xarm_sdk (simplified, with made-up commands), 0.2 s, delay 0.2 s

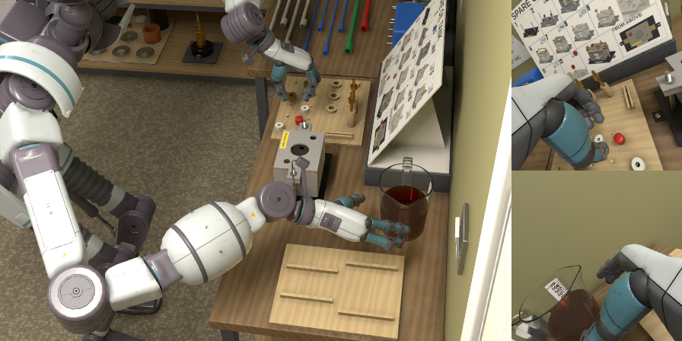R 878 -229 942, 58 65 -49, 75 -67 0, 116, tips 22 -11 153, 30 126 155, 6 126 154. L 624 165 951, 1 1 -100, -96 -28 -1, 32, tips 22 -31 153, 34 -84 154, 9 -84 154. Base. Camera 934 -1412 2238, -19 69 -70, 98 20 -7
right.set_servo_cartesian([878.1, -228.5, 942.3, 179.7, -60.3, 48.6])
right.set_gripper_position(831)
right.move_thumb(21.5, -10.6, 152.8)
right.move_index(29.8, 126.1, 154.8)
right.move_middle(5.8, 126.3, 154.2)
left.set_servo_cartesian([624.2, 165.4, 951.2, -179.2, 0.4, -73.6])
left.set_gripper_position(232)
left.move_thumb(21.7, -31.2, 152.9)
left.move_index(33.6, -83.7, 154.3)
left.move_middle(9.0, -84.4, 154.3)
base.move(0.0, 0.0, 0.0)

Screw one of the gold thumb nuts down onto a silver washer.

right.set_servo_cartesian([878.1, -228.6, 942.3, 179.7, -60.3, 48.5])
right.set_gripper_position(833)
right.move_thumb(21.4, -10.4, 152.9)
right.move_index(29.8, 126.6, 154.6)
right.move_middle(5.8, 126.7, 154.3)
left.set_servo_cartesian([612.4, 199.2, 935.7, -179.5, 0.0, -79.8])
left.set_gripper_position(214)
left.move_thumb(21.3, -34.5, 152.8)
left.move_index(33.6, -83.0, 154.2)
left.move_middle(9.0, -82.6, 154.3)
base.move(0.0, 0.1, 0.0)
